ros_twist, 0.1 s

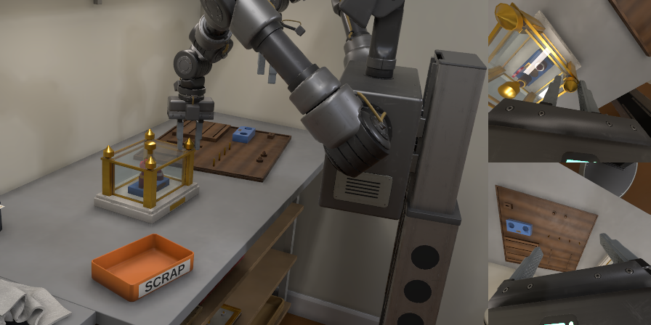R 366 -286 1083, 0 0 -100, -46 89 0, 110. L 490 14 941, 0 0 -100, -89 -45 0, 33. Base. Camera 47 1338 1423, 20 -91 -35, -97 -25 8

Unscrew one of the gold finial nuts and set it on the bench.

right_twist: {linear: {x: 0.000, y: 0.000, z: 0.000}, angular: {x: 0.00, y: 0.00, z: 0.00}}
right_gripper: {position: 0.110}
left_twist: {linear: {x: 0.000, y: 0.000, z: 0.000}, angular: {x: 0.01, y: 0.00, z: -1.96}}
left_gripper: {position: 0.033}
cmd_vel: {linear: {x: 0.000, y: 0.000}, angular: {z: 0.00}}
